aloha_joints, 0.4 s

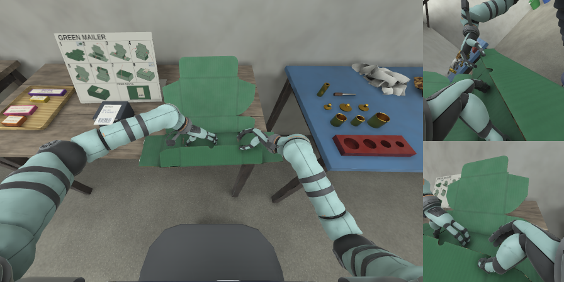R joints 14 25 -11 110 70 -64 50, 476 -116 833, -2 76 -66, 100 4 2, 36, tips 14 14 104, 18 63 106, 3 63 105. L joints 60 38 -61 83 104 -60 -25, 495 43 786, 1 -3 -100, -9 100 -3, 81, tips 14 22 97, 17 -100 98, 3 -101 98. Torso joints 228. Base. Head 0 48. Camera 140 -1 1340, 56 0 -83, 0 -100 0
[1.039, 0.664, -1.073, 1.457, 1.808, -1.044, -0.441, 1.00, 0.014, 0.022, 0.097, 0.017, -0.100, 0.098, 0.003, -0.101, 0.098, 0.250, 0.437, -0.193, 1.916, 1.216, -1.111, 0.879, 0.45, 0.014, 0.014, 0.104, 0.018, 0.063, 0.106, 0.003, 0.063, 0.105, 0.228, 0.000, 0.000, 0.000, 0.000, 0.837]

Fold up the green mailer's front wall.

[1.032, 0.655, -1.078, 1.439, 1.807, -1.044, -0.455, 1.00, 0.014, 0.017, 0.100, 0.017, -0.100, 0.098, 0.005, -0.094, 0.102, 0.253, 0.433, -0.193, 1.902, 1.214, -1.099, 0.859, 0.26, 0.007, 0.028, 0.103, 0.018, 0.062, 0.105, 0.003, 0.063, 0.105, 0.227, 0.000, 0.000, 0.000, 0.000, 0.837]
